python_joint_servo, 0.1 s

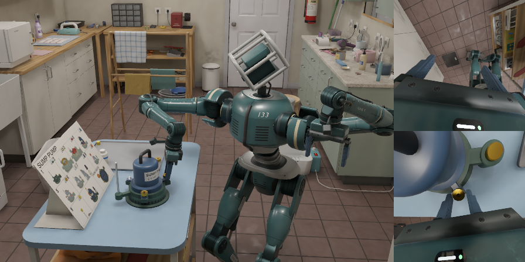R joints 96 55 -96 124 -98 92 -65, 400 -229 82, 14 -15 -98, -72 -69 1, 33. L joints 168 71 -136 103 118 -115 29, 331 402 319, 0 0 -100, 0 -100 0, 110. Torso joints 327. Base. Camera 1560 784 924, -74 -55 -39, -59 80 0
right.servo_j([1.671, 0.954, -1.674, 2.160, -1.718, 1.612, -1.135])
right.gripper.move(0.033)
left.servo_j([2.935, 1.231, -2.365, 1.795, 2.067, -2.002, 0.503])
left.gripper.move(0.110)
torso.move(0.327)
base.move(0.000, 0.000, 0.000)

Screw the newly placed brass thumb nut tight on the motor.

right.servo_j([1.687, 1.039, -1.692, 2.208, -1.739, 1.501, -1.658])
